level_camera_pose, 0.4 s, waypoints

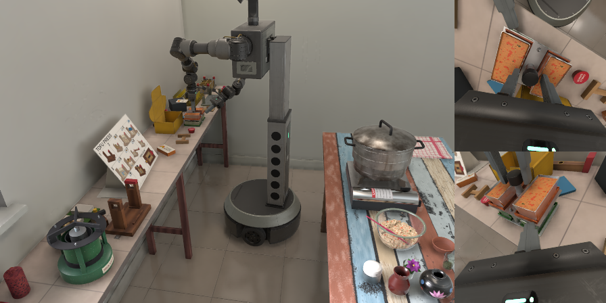R -186 941 2407, -76 50 -41, -48 0 88, 0. L -270 891 2350, 0 100 0, 2 0 -100, 44. Base. Camera 1794, -2 46 89, 100 4 0
R454735852424550459452500588000 L432723837500600500502500400044 B500500500

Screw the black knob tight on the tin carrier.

R454735852424550459452500588001 L433723837500600500520500402044
